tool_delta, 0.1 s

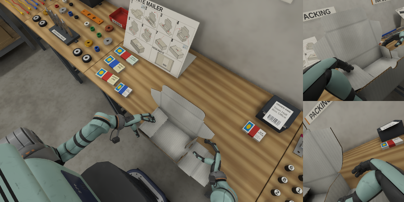R 147 778 181, -66 28 70, 74 8 67, 61, tips 13 2 104, 17 76 105, 4 76 105. L -90 768 272, 49 85 -19, -74 28 -62, 81, tips 13 11 103, 18 -87 105, 4 -92 105. Base. Camera 1678, -7 88 47, 100 8 0

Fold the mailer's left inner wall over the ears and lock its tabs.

R516476493504513491501t500500500i500500500m500500500 L499501502499500499500t500499500i500498499m497504500 B500500500
